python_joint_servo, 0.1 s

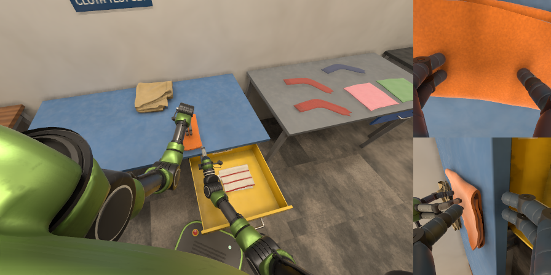R joints -50 6 63 25 40 156, 521 203 822, 75 50 -42, -35 -24 -91, 49, tips 0 -34 145, 12 33 146, -12 33 146. L joints 11 23 75 -17 -61 -154, 657 359 834, 0 0 -100, 83 55 0, 90, tips 0 54 145, 12 -53 147, -12 -53 147. Torso joints 638. Base. Head 20 55. Camera 102 26 1633, 54 20 -82, 34 -94 0
right.servo_j([-0.873, 0.107, 1.095, 0.437, 0.691, 2.717])
right.gripper.move(0.049)
right.move_thumb(0.000, -0.034, 0.145)
right.move_index(0.012, 0.033, 0.146)
right.move_middle(-0.012, 0.033, 0.146)
left.servo_j([0.188, 0.397, 1.314, -0.289, -1.063, -2.686])
left.gripper.move(0.090)
left.move_thumb(0.000, 0.054, 0.145)
left.move_index(0.012, -0.053, 0.147)
left.move_middle(-0.012, -0.053, 0.147)
torso.move(0.638)
base.move(0.000, 0.000, 0.000)
head.move(0.349, 0.959)

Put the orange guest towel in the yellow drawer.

right.gripper.move(0.050)
right.move_index(0.012, 0.032, 0.146)
left.servo_j([0.187, 0.397, 1.306, -0.291, -1.057, -2.683])
